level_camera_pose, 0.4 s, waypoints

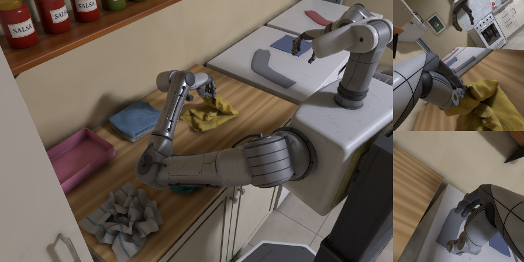R 448 711 1270, -12 99 12, -69 -17 70, 59, tips 12 13 134, 25 88 135, 6 89 136, -12 89 131. L 50 806 1118, 32 91 27, -69 42 -59, 0, tips 20 -54 129, 25 -60 135, 6 -61 135, -11 -55 131. Base. Camera 915, 0 67 75, 100 0 0
R612678567488599512431483570059t500500500i500500500m500500500r500500500 L513702529532591527431542441000t500500500i500500500m500500500r500500500 B500500500

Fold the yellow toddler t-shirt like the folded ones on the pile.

L508705526534589529432545442000t502478487i496521489m500513494
